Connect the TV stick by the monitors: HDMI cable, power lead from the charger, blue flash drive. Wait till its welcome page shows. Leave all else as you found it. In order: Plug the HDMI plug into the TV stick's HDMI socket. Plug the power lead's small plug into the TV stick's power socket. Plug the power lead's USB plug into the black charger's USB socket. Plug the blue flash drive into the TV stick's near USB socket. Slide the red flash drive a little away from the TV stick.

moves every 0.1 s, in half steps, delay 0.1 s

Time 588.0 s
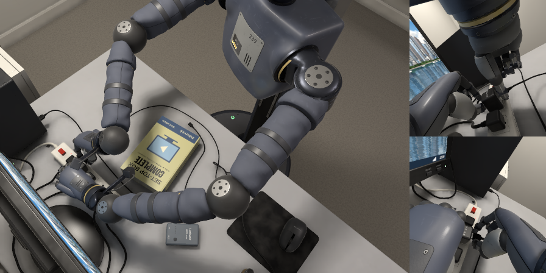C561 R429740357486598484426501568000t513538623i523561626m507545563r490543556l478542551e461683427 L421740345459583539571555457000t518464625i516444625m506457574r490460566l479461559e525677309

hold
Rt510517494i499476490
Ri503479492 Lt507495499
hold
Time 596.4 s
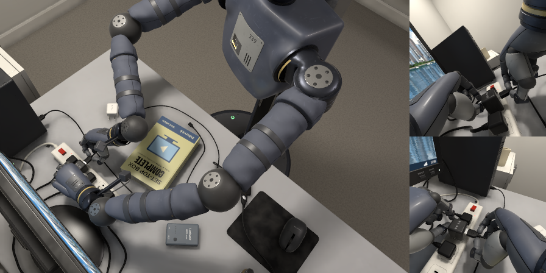C561 R431745360471588463421500562001t517535606i518558608m506543574r490540566l479539559e456689440 L420740347463582543567555451000t515463624i516444625m506457574r490460566l479461559e521678313

Rt500502500i501495500
Rt500502500i500500499
Rt501501499i501497498
R502500499t501504497i501494496m500500497r500500497l500500498
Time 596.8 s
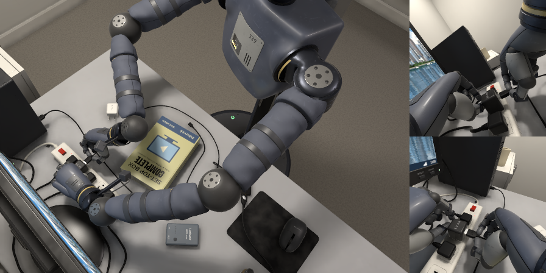C561 R431745360471588463422500562000t517536607i519556608m506544574r490540566l479539559e456689440 L420740347463583543567555451000t515463624i516444625m506457574r490460566l479461559e521678313

Rt501507495i502491495l501500497
Ri502491496m500500497r500500497
Rt501508496m500500497r500500497l501501498
Rt501509496i501491495m500500497r500500497l501500498
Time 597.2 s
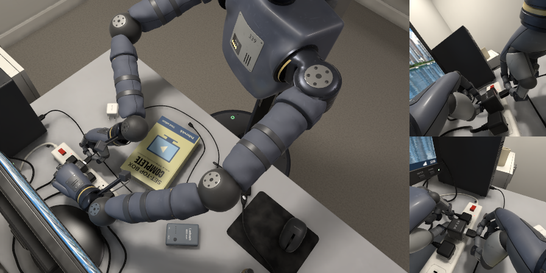C561 R431745360471588463422500562000t518537605i521554607m506544570r490540562l479540556e456689440 L419740347463583543567555451000t514463624i516444625m506457574r490460566l479461559e521678313

Rt500510495i500490494m500500497r500500497l500500498
Rt500510495i500490495m500500497r500500497l500500498 Lt501500501
Rm500500497l500500498
Rm500500497r499501498l500501498
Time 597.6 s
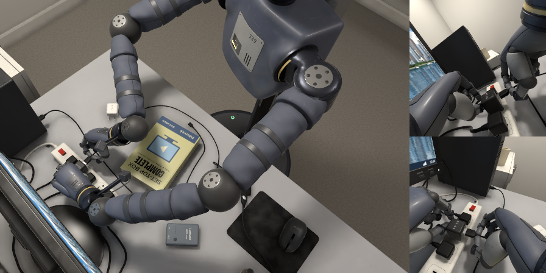C561 R431745360471588463422500562000t518538605i520553607m506544566r491540559l479540553e456689440 L419740347463583543567555451000t514463625i516444625m506457574r490460566l479461559e521678313

Rt501513493i502487492
R498498497t503520486i505480485m500501498r499502499l500501499 L502500503
R497498495t503524483i505477482l500501499 L503500505
R496498493t504524483 L504500507t502499499
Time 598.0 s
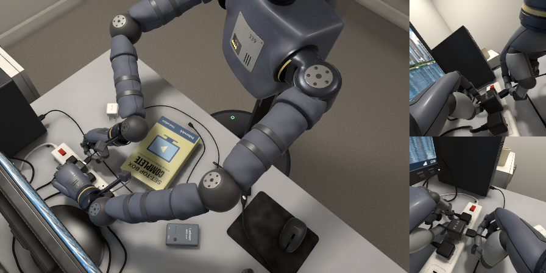C561 R431746360471589463422500562000t518541604i520550606m506544564r490541557l478541552e456689440 L420740347463583543567555451000t514463625i516443626m506457574r490460566l479461559e521678313

R496496493t504523483i505478481r500501499 L504500507500502500500i500501500
R495496492t505524482i506477480 L505500508
Ri506477479r500501499 L506502510t504500500
R494496490t505525481 L507502512
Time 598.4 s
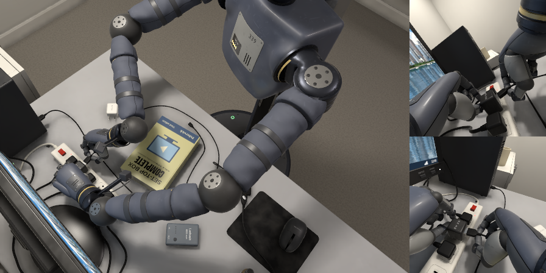C561 R431746359471589463422500562000t517541605i519550608m506545563r490542556l478542551e456689439 L420740347463583542567555451000t513463624i516442626m506457574r490460566l479461559e522678313

R494496490t505525480i506476478 L507502512i500503499
Lt506499500
R495494496 Li500504499
Lt507499501i501504499
Li501505499
Rt505524481i506477479
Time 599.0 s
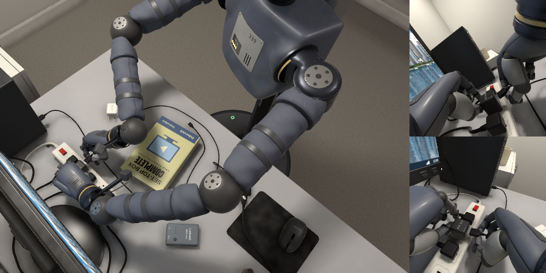C561 R431746359471588463421500562000t517542606i519550608m506545563r490543556l478542551e457689438 L420740348463583543567555451000t513463625i516442626m506457574r490460566l479461559e522678312

R497496499t504520485i505480483l500500499 L504502507t508498500
R497496502t503517488i504482486 L502502503i501506498
R498498504t503516490i504484488 L501500502
R500498504t502514491i503485489 L500500500t507498499
R503498505t502514492i503486490e497494502
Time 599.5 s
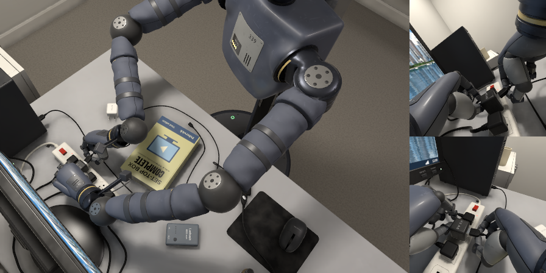C561 R431746359471588463421500562000t517541606i519550608m506545563r490543556l478542550e456690439 L420740347463583543567555450000t516463625i516446625m506457574r490460566l479461559e521678313

R503498505t502513492i503487490 L500498500i500501500
Rt502508494i502493493m500500502r500499502l500499501 L500498500t503499500i499497501
Rt501498499i500503498m500500505r500499504l501499503 Lt502499500
Rt501492501i499511500m500498508r500497507l501497506 Lt501499500i500497501
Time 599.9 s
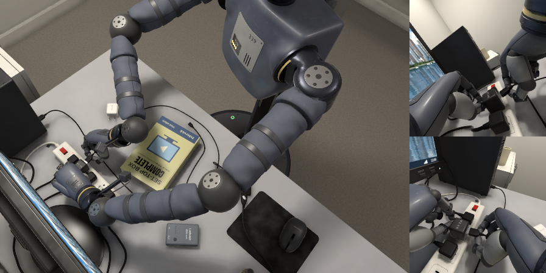C561 R431746360471588463421500562000t517541606i519550608m506545563r490543556l478541551e456689439 L420740347463583543567555450000t519462624i516447625m506457574r490460566l479461559e521678313

Rt501491501m500499510r500498508l501498507 Lt500499499
Rt500493501i499508500m500500508r500499505 Lt499499500i500499500
Ri499504499m499501507
Rt500499500i500502500m500501503r500500501l500500501 Lt499500500
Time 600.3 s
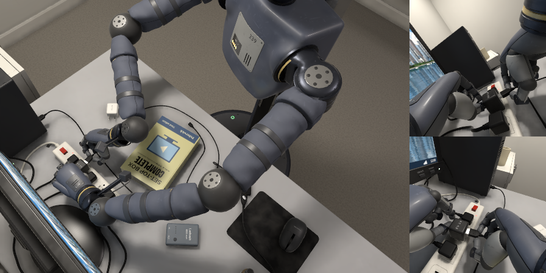C561 R431746360471588463422500562005t518532606i518562608m507543574r490540565l479539558e456689439 L420740347463583543567555450000t518462624i516444626m506457574r490460566l479461559e521678313

Ri500499500 Lt499500500
Ri500499500 Lt498501500
Ri500499500
Rm499500500
hold
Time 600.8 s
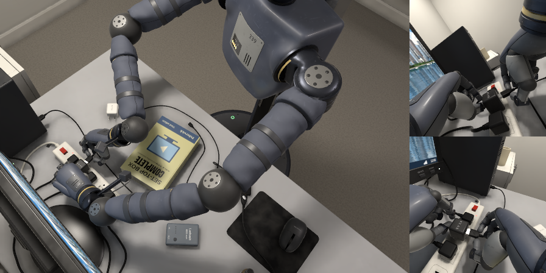C561 R431746360471588463422500562006t518532606i518562608m506544575r490540566l478538559e456689439 L420740347463583543567555450000t516463624i516444625m506457574r490460566l479461559e521678313

hold
R500500504500496500500
R503500508500494500500m500500499 L501500502
R504500507500494500500
R503500505500496500500
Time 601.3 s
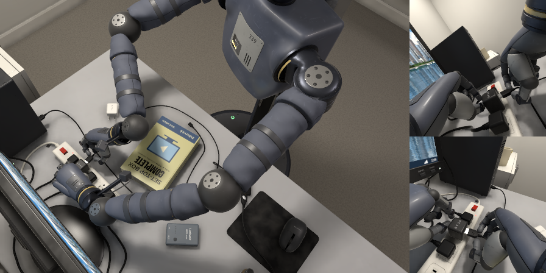C561 R432746361472588462419500559006t518532606i518562608m506544574r490540566l478538559e455689441 L420740347463583543567555450000t516463624i516444625m506457574r490460566l479461559e521678313

hold
R500500500500498500500
R500500500t500504500i500496500
Rt500505500i501495500
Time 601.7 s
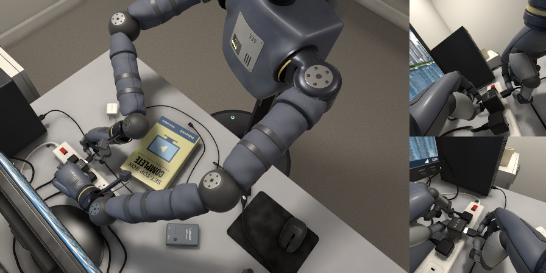C561 R432746361473588462419500558005t518533606i518561608m506544574r490540566l478538559e455689442 L420740347463583543567555450000t516463624i516444625m506457574r490460566l479461559e521678313

Ri501495500
Ri501495500
Ri500495500
Rt500499500i499500500
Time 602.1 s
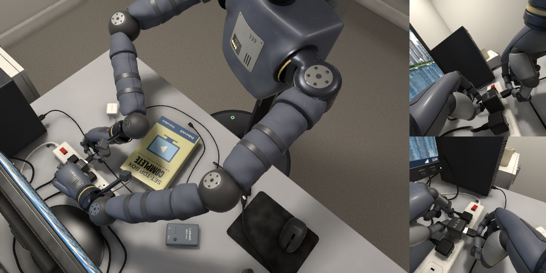C561 R432746361473588462419500558000t518537606i519556608m506543574r490540566l478538559e455689442 L420740347463583543567555450000t516463624i516444625m506457574r490460566l479461559e521678313

Rt500500499i500498498l501501500
Rt500503498i501496497m500500497r500501498l501501498
Ri501495497r500500497
Rt500502498m500500497r500500497l501500497
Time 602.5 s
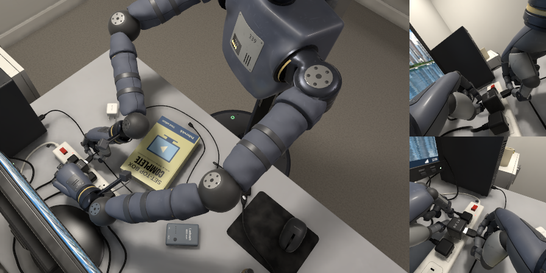C561 R432746361473588462419500558000t518537606i519554607m506544572r490540564l479539557e455689442 L420740347463583543567555450000t516463624i516444625m506457574r490460566l479461559e521678313

Rt500503499i500496499m500500497r500500497
Rm500500497r500500497l500500498
Rm500500497r500500497l500500498
Rm500500497r500500497l500500498
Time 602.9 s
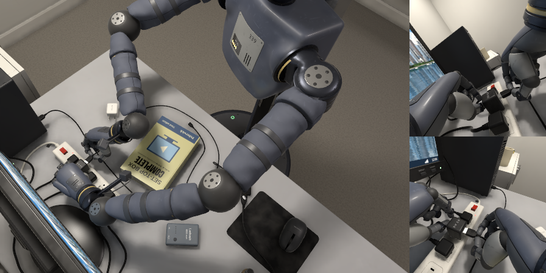C561 R432746361473588462419500558000t518537606i519553607m506544569r490540561l479539555e455689442 L420740347463583543567555450000t516463624i516444625m506457574r490460566l479461559e521678313

Ri501496498m500500497l500501498
hold
Rt500502499i500498499m500500501r500500501l500500501
Rt500499500i499503500m500501504r500500502
Rt500497500i499506500m500500504r500501505l500499505
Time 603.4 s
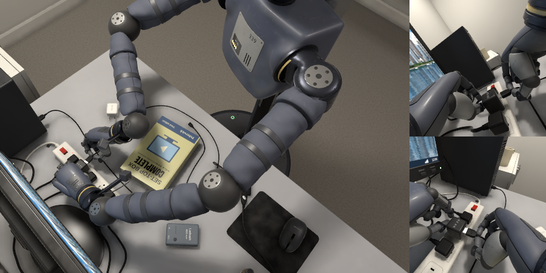C561 R432746361473588462419500558000t518537606i519554608m506544567r490540560l478540554e455689442 L420740347463583543567555450000t516463624i516444625m506457574r490460566l479461559e521678313

Ri499506500
Ri499505500m500500502r500500504l500500504
Ri500502500m500500502
R500496500t500499501m500500502r500500502
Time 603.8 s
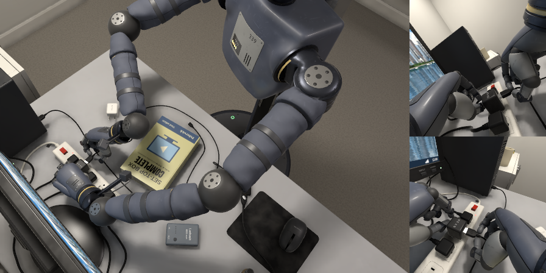C561 R432746361473588462419500558003t518534606i518561608m506544570r490540565l478539558e455689442 L420740347463583543567555450000t516463624i516444625m506457574r490460566l479461559e521678313

Rt500504500i501496500m500500504l501500501
R501496502t500505500i500495500
Rt500504500i500495500
Rt500497500i500495500
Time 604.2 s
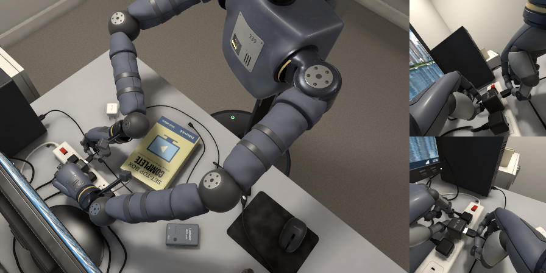C561 R432746361473588462419500558000t518537606i518557608m506544574r490541566l479539560e455688442 L420740347463583543567555450000t516463624i516444625m506457574r490460566l479461559e521678313

Rt500498499i500499499
Rt501501498i501497498m500500498r500500498l500500498
Rm500500497r500500497
Rt500504499i500496498m500500497l500500497
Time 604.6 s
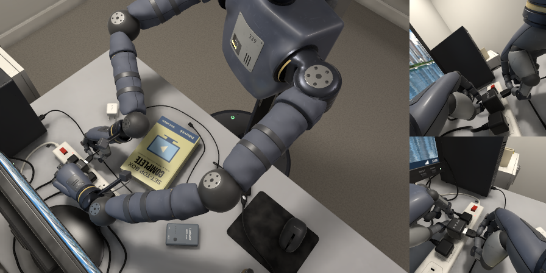C561 R432746361473588462419500558000t518536605i519555607m506544573r490541565l479539559e454688442 L420740347463583543567555450000t516463624i516444625m506457574r490460566l479461559e521678313

Rm500500497r500500497
Ri501497499m500500497r500500497l501500498
Rm500500497r500500497l501501498
Rm500500497r500500497l500501498
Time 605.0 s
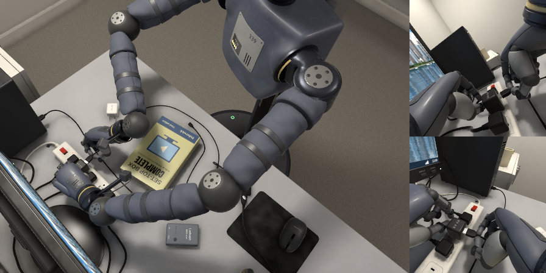C561 R432746361473588462419500558000t518537605i519554607m506544569r490540561l479540555e454688442 L420740347463583543567555450000t516463624i516444625m506457574r490460566l479461559e521678313

Rt500503499i500496498m500500497l500500498
Rm500500497r500501498l500500498
hold
Rt501504498i501496498m500501498r499501498l500501498
R499498498i501495498m500501498r499501498 L501500502
